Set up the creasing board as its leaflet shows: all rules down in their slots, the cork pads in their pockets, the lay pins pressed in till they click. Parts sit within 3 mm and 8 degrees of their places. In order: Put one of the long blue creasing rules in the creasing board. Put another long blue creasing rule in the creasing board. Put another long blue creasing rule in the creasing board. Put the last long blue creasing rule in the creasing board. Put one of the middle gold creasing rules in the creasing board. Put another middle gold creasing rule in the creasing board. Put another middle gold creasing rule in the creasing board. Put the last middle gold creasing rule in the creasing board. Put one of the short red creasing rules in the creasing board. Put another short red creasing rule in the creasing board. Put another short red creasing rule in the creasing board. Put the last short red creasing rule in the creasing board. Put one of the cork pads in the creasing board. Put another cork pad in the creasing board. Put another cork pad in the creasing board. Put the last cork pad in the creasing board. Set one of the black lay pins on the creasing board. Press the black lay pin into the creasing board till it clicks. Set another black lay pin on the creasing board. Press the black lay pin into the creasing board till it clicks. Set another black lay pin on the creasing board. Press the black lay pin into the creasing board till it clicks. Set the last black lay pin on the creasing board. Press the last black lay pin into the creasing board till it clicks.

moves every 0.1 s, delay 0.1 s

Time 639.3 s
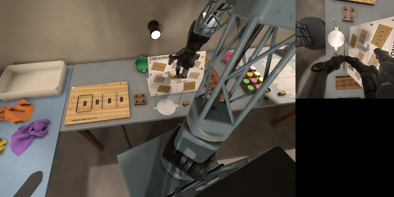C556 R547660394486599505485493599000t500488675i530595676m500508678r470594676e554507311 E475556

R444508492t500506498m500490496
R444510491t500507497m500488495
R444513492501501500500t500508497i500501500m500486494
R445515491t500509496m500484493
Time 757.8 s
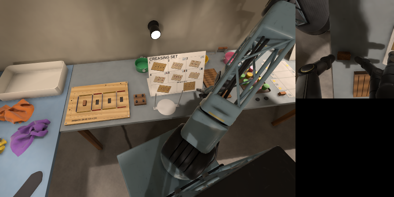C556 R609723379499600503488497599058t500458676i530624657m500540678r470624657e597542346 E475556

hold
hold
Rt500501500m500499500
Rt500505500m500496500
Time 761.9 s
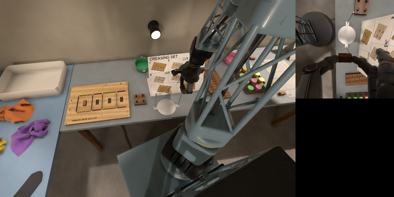C556 R553664374494600506488494599037t500470675i530600675m500530677r470600675e550505300 E475556

R441489493
R441491493500500503500
R441495493500500504500
R441497493501500504500
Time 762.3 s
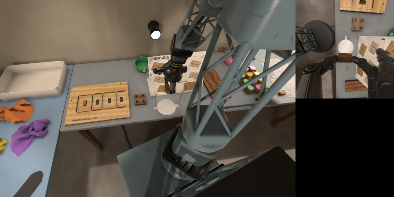C556 R529660371491599506488493599037t500470675i530600675m500530677r470600675e541503293 E475556

R440499493501500504500
R439500493
R439503494500499504500
R440505496
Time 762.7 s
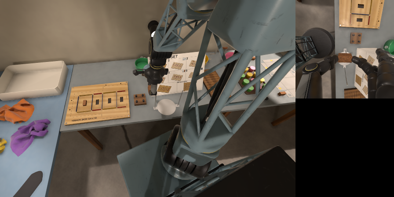C556 R504659368488599507488492599037t500470675i530600675m500530677r470600675e536502292 E475556

R440507497500500504500e502505528
R440509499501500504500e503507536
R441512501e504510546
R441515503501500503500e500514553
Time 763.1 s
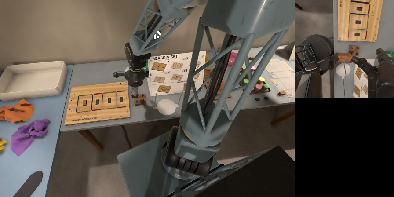C556 R480663367484599507488491599037t500470675i530600675m500530677r470600675e536504302 E475556

R442519506500500504500e495518558
R443522508500500504500e488522558
R446525511501500503500e482525558
R449528513501500503500e477528554
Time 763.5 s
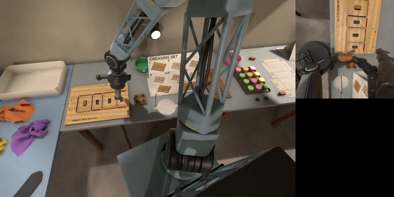C556 R457670369482598507488491599037t500470675i530600675m500530677r470600675e533511324 E475556

R455530515501500503500e471527546
R460530516501500503500e465525535
R461531517501500503500e461524529
R460534519502500503500e457527527
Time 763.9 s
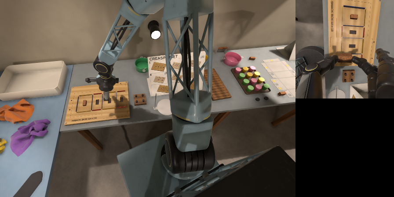C556 R439683375479597508488490599037t500470675i530600675m500530677r470600675e522522344 E475556

R459538521
R460539522501501502500
R462539520501501502500
R467539518501501502500
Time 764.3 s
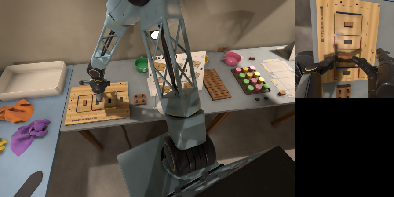C556 R423698383477597508489489599037t500470675i530600675m500530677r470600675e506535356 E475556

R474536512502500502500
R484530509
R492521505
R498513503
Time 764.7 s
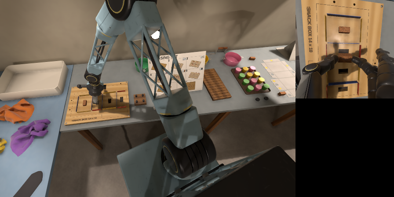C556 R413712388475596509489488599037t500470675i530600675m500530677r470600675e492547362 E475556

R500507502
R500503500
R500502500
R500502500
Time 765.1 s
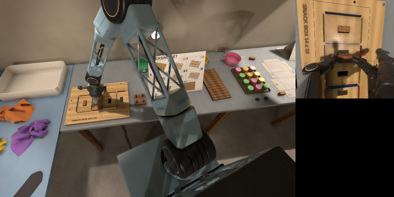C556 R413715388475596510489487599037t500470675i530600675m500530677r470600675e488549362 E475556

hold
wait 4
R500499500
hold
hold
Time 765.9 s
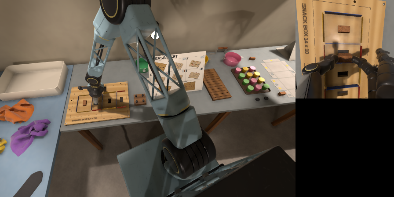C556 R413715388475596510490487599037t500470675i530600675m500530677r470600675e487549361 E475556

R500501500
R497505499
R495510498
R496511498
R499509499
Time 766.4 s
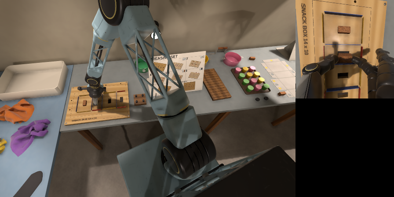C556 R412717387475596510489487599037t500470675i530600675m500530677r470600675e485550361 E475556

R501506500
R501505500
R501505499
R501504498500500499500
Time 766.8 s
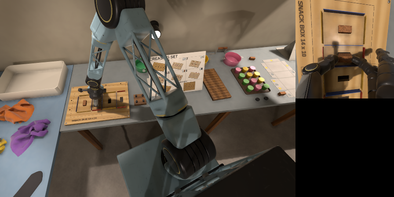C556 R411720387475596510489487599037t500470675i530600675m500530677r470600675e483552361 E475556

R499504499498500494500e504510511
R496503501497500488500e507518518
R495504502496500485500e502522518
R494503502496499486500e494520512
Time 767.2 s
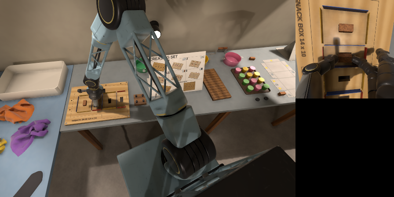C556 R411721387483598508489490599037t500470675i530600675m500530677r470600675e483556365 E475556

R497502501497499491500e494513507
hold
R501499500
hold
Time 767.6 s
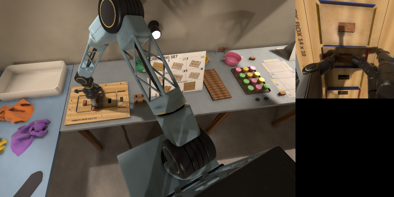C556 R410723387496600504487496599037t500470675i530600675m500530677r470600675e482562368 E475556

Rt500518494m500472490r500499500
Rt500506499m500490498
Rt500499500m500500501r500501500
Rm500501500r500501500
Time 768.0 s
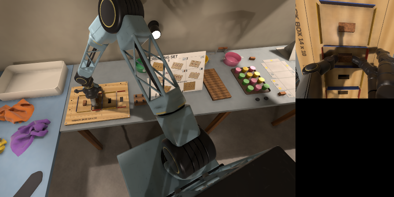C556 R410722387496600504487496599038t500469676i530600675m500531678r470599675e482561368 E475556

Rt500499500
R499500499m500500499
Rt500497499m500502499
Rt500492500i500508495m500506500r500508495
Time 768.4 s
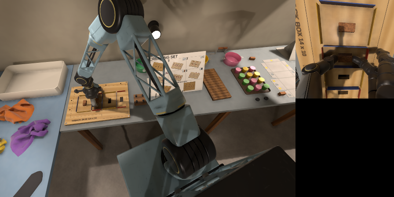C556 R410722387496600504487496599042t500467676i530600675m500533678r470600675e482561368 E475556

Rt500491500i500514491m500507500r500516489
Rt500494500i500515490m500504500r500518488
R500499500t500498500i500515490m500501500r500514490
R500493500i500512490r500511492
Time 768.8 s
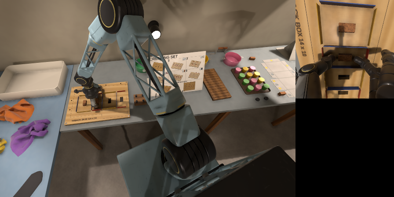C556 R410722387496600504487496599055t500460676i530613666m500539678r470616664e481561368 E475556

R501486500i500509492r500506494
R505478500i500506495r500505496
R510473500r500503497
R517465501500502499500r500503497
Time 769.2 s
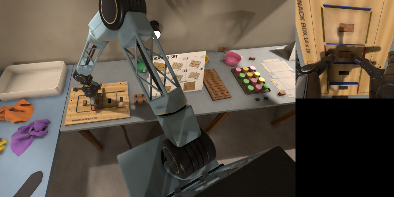C556 R411716387496600504487496599055t500460676i530624657m500538678r470621660e484558366 E475556

R524459500499503499500r500504496e531470491
R531457500499504499500r500504496e538468490
R538459500499504499500
R541462500499504499500
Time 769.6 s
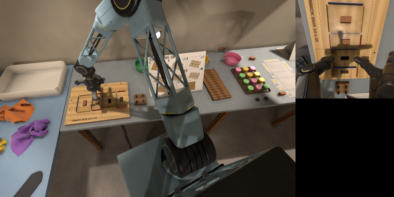C556 R421700387497600504491496599055t500460676i530625657m500538678r470621660e495545362 E475556

R542464500499504499500
R544465500498504499500
R545465500498504499500
R546466501499504499500e540474477
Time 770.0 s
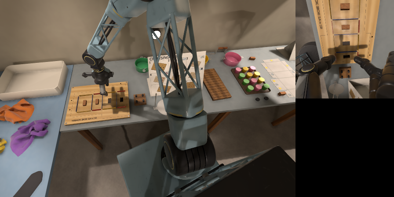C556 R439685387497600503497497600055t500460676i530625657m500538678r470621660e511532354 E475556

R547467501499505499500
R548470501499505499500
R549472500498505499500
R550475499498505499500
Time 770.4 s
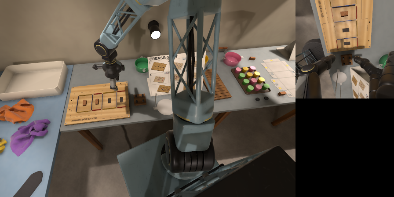C556 R458671387498600503503497600055t500460676i530625657m500538678r470621660e526521343 E475556

R551477500499505499500e529482469
R553481500499504499500
R554484500498504499500
R555488501498505499500
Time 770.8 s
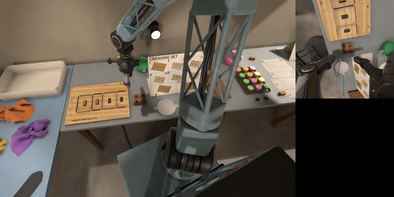C556 R479663387498600502509498600055t500460676i530625657m500538678r470621660e538513329 E475556

R555491500499505499500
R556495500499504499500
R557497500499504499500
R557499501499504499500e514496483
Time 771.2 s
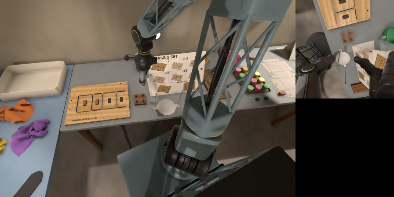C556 R502659388499600501515499599055t500460676i530625657m500538678r470621660e545509318 E475556

R556498500499504499500e513497484
R554493500499504499500e509495482
R549486499499504499500e503494478
R535478499
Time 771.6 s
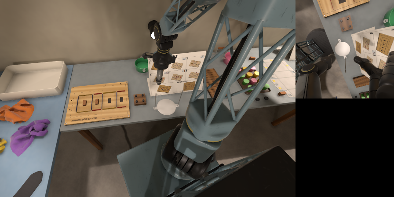C556 R524657388499600500521500598055t500460676i530625657m500538678r470621660e549507310 E475556

R520474500500501499500
R508481500
hold
hold
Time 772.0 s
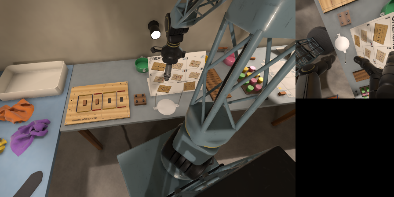C556 R532649387499600500523500597055t500460676i530625657m500538678r470621660e547504301 E475556

hold
R499500500
R499500500 B500500503
B500500510
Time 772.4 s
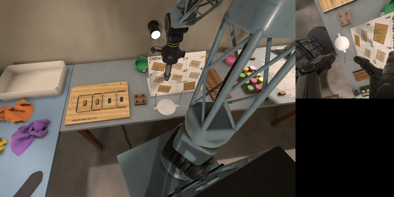C556 R532649387500600500523500597055t500460676i530625657m500538678r470621660e547504301 E475556

B500500519
B500500527
R499500500 B500500534
R499500500 B500500541
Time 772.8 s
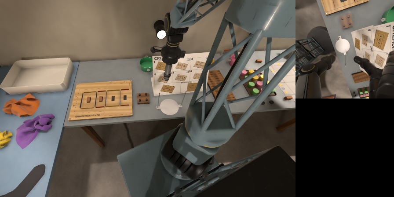C556 R532649387500600500523500597055t500460676i530625657m500538678r470621660e547504301 E475556

B500500548
B500500555
B500500561
R499500500 B500500566
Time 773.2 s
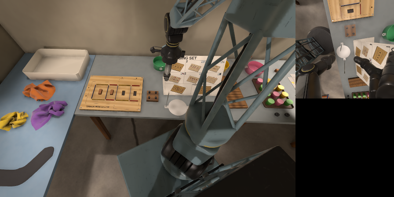C556 R532649387500600500523500597055t500460676i530625657m500538678r470621660e548504301 E475556

B500500570
B500500574
B500500578
B500500581
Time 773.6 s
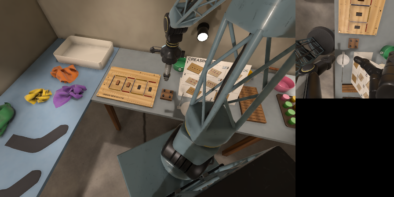C556 R531649387500600500523500597055t500460676i530625657m500538678r470621660e548504301 E475556

B500500583
B500500584
B501500584
B501500584
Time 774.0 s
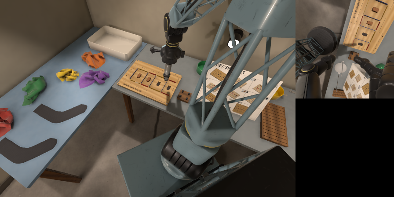C556 R531649387500600500523500597055t500460676i530625657m500538678r470621660e548504301 E475556

B500500583
B500500581
B500500577
R500500500 B500500574
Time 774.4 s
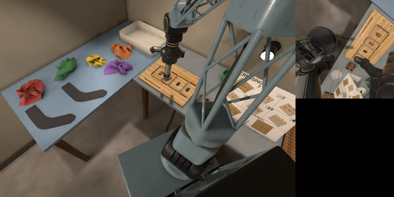C556 R531649388500600500523500597055t500460676i530625657m500538678r470621660e548504301 E475556

B500500570
B500500566
B500500560
B500500554
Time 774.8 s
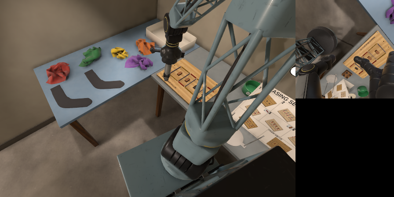C556 R531649387500600500523500597055t500460676i530625657m500538678r470621660e548504301 E475556

R501500500 B500500548
B500500541
B500500534
B500500526
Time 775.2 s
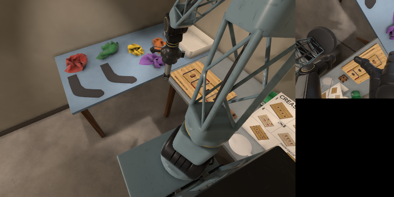C556 R532649387500600500523500597055t500460676i530625657m500538678r470621660e547504301 E475556

B500500519
R501500500 B500500510
B499500503
B493500499
